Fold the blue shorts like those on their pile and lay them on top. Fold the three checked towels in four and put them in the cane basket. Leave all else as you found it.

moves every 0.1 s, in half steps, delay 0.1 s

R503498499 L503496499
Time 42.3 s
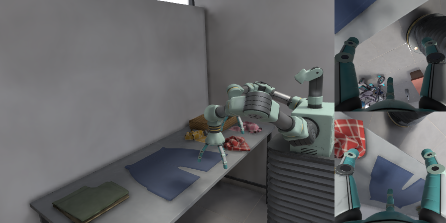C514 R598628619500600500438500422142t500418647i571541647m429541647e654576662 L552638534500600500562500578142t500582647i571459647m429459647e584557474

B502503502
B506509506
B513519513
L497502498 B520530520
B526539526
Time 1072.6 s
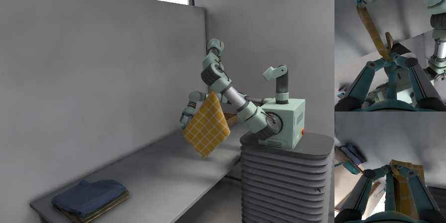C514 R521630649460581457591533477000t500494648i508507648m495501648e614592680 L573559623503598519547482586003t500508649i493494643m490503645e557533551

hold
hold
hold
hold
hold
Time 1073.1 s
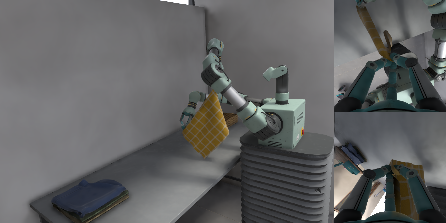C514 R521630649460581457591533477000t500494648i508507648m495501648e614592680 L573559623503598519547482586003t500508649i493494643m490503645e557533551

hold
hold
hold
hold
hold
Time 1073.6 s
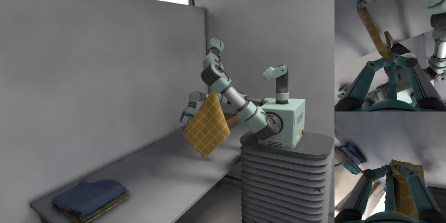C514 R521630649460581457591533477000t500494648i508507648m495501648e614592680 L573559623503598519547482586002t500508649i493494643m490503645e557533551

hold
hold
hold
hold
hold
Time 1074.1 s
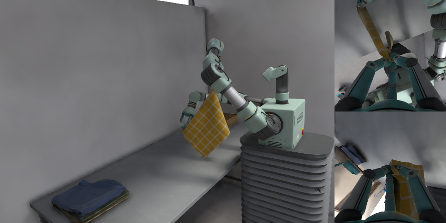C514 R521630649460581457591533477000t500494648i508507648m495501648e614592680 L573559623503598519547482586002t500508649i493494643m490503645e557533552

hold
hold
hold
hold
hold
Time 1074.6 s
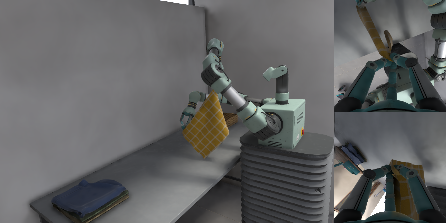C514 R521630649460581457591533477000t500494648i508507648m495501648e614592680 L573559623503598519547482586002t500508649i493494643m490503645e557533552

hold
hold
hold
hold
hold
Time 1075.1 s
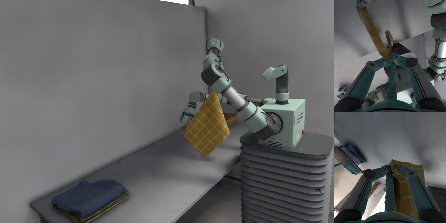C514 R521630649460581457591533477000t500494648i508507648m495501648e614592680 L573559623503598519547482586002t500508649i493494643m490503645e557533552

R501494503502500501500 L506500499
R499488506505500503500 L508502498
R497482512508500505500 L511506497
R495474516511502505500 L514510497
R492468521513504506500 L517514496498502499500
R489462526516504508500 L518518497
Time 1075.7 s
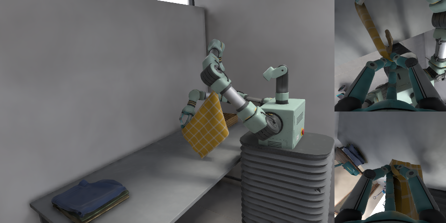C514 R519627652457582462590537478000t500494648i508507648m495501648e614589680 L575560623503598519548482586002t500508649i493494643m490503645e556534551

R488460530518504509500 L521522497499502497500
R487456532521504511500 L522526495499502497500
R489456533522506509500 L522528495e478526510
R489454533524506510500 L522530495499504497500
R492456532524506510500 L523532498
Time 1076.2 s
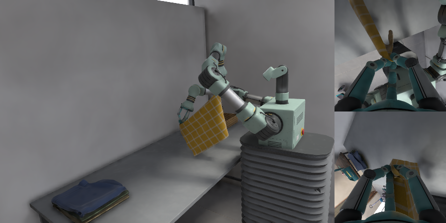C514 R516619659451584475587545481000t500494648i507507648m495501648e614582678 L579566622505598518548482586002t500508649i493494643m490503645e553537552

R492458532523504512500 L523532498499504497500
R495462530521504511500 L523534498
R498462529521504511500 L523534498499502497500
R499466528521506508500 L520536498499502497500
R501466529522506507500 L520536498499502497500
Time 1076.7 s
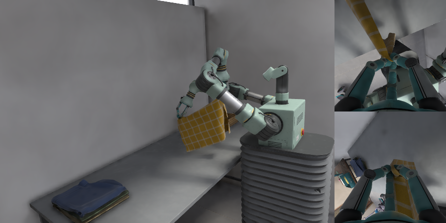C514 R514611665445583489583554486000t500494648i507507648m495501648e616577677 L583573622507598517550482585002t500508649i493494643m490503645e549542554

R501468529518504504500 L520538498
R502468527518502502500 L520538498498502499500
R504470528516502501500 L519540500498504499500
R505472527515504498500 L519540500
R505472527515504498500 L519544500498504499500
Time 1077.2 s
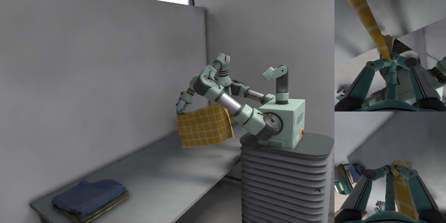C514 R514606672443582501582557491000t500494648i507508648m495501648e617572676 L586581622508598517551482584002t500508649i493494643m490503645e546546556

R506472525515504498500 L517546499
R507474526515502498500 L517546499498502499500
R510474525515502498500 L516546501498502499500
R510478525515502498500 L516544501
R511482521514502500500 L516544501498502499500
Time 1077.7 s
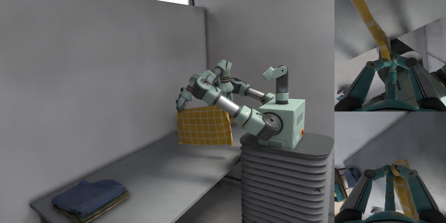C514 R515601677445583511583556495000t500494648i507508648m495501648e616568673 L589591622509598515552482584002t500508649i493494643m490503645e543551559

R510484518512504500500 L513538501
R509486515512502500500 L512532500498502499500
R509490513 L510524499
R509492508507502500500 L507518500
R507494504 L506510499
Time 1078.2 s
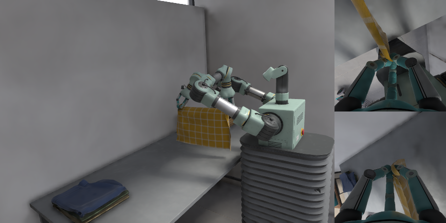C514 R516599681445582517583556498000t500494648i507508648m495501648e618566673 L591598622509599514553483583002t500508649i493494643m490503645e541555562

hold
hold
hold
hold
R503498499
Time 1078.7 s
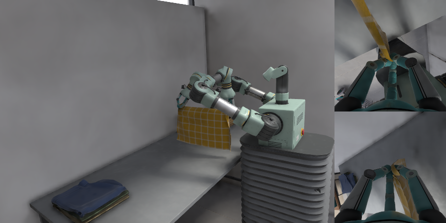C514 R516599681445582518583556498000t500494648i507508648m495501648e618566673 L591599622509599514553483583002t500508649i493494643m490503645e541555562

hold
hold
hold
hold
hold
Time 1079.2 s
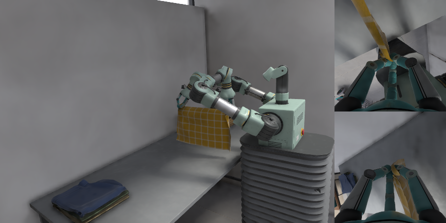C514 R516599681445582518583556498000t500494648i507508648m495501648e618566673 L591599622510599514553483583002t500508649i493494643m490503645e541555562

hold
hold
hold
hold
hold
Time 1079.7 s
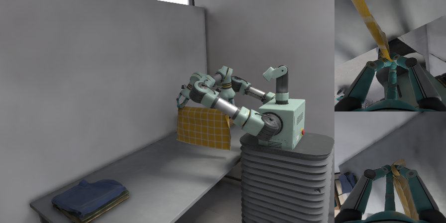C514 R516599681445582518583556498000t500494648i507508648m495501648e618566673 L591599622509599514553483583002t500508649i493494643m490503645e541555562

hold
hold
hold
hold
hold
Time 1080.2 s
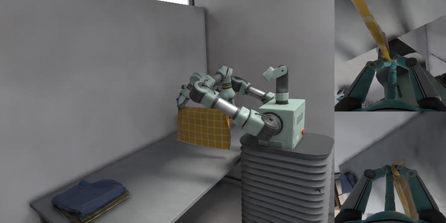C514 R516599681445582518583556498000t500494648i507508648m495501648e618566673 L591599622509599514553483583002t500508649i493494643m490503645e541555562

hold
hold
R504502500 L504502500
R504506500 L504508500499502502500
R505514503 L505514503
